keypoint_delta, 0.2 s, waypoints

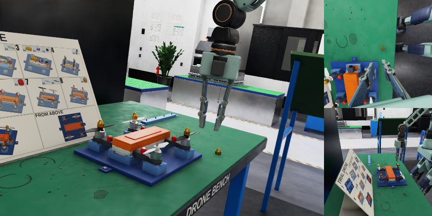R 158 186 785, 0 100 -1, 95 0 -30, 28. Base. Camera 287, 3 21 98, 99 -13 0

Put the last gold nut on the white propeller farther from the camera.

R536527524499499481502499523 B501500500
